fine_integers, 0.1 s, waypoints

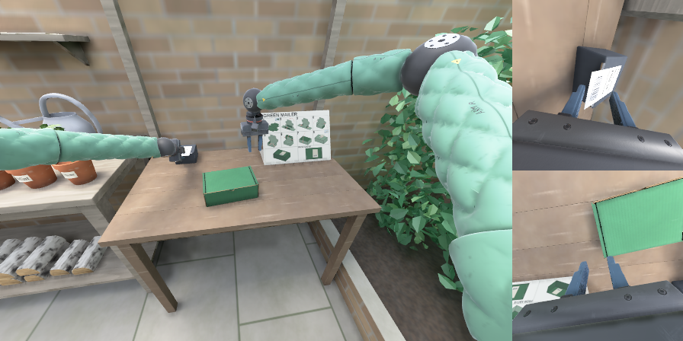R 867 -114 1002, 0 -1 -100, -11 99 -1, 35. L 1083 267 891, 81 -8 -58, 59 0 81, 46. Base. Head -9 34. Camera 153 -12 1385, 81 -12 -57, -15 -99 0
86745,-11373,100215,1657,-31371,81,3497,108325,26713,89057,16613,15987,7644,4584,0,0,0,-1492,5991

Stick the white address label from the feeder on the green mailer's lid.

86799,-11366,100150,1656,-31358,94,3497,108341,26665,89035,16590,16109,7689,584,12,-5,-5,-1477,5996
